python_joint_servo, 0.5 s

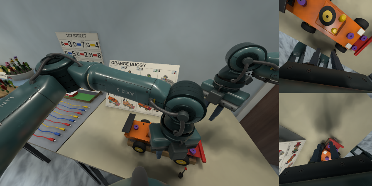R joints 109 65 -90 122 -74 100 118, 362 -258 163, 1 0 -100, -86 -52 -1, 25. L joints 103 -1 -87 112 -77 87 118, 247 -81 113, 0 0 -100, 6 -100 0, 35. Torso joints 266. Base. Head 0 35. Camera 118 0 431, 82 0 -57, 0 -100 0
right.servo_j([1.906, 1.131, -1.564, 2.132, -1.288, 1.746, 2.055])
right.gripper.move(0.025)
left.servo_j([1.795, -0.026, -1.520, 1.963, -1.343, 1.523, 2.054])
left.gripper.move(0.035)
torso.move(0.266)
base.move(0.000, 0.000, 0.000)
head.move(0.001, 0.610)

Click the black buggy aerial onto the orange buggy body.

base.move(0.001, 0.001, -0.236)
head.move(0.004, 0.610)
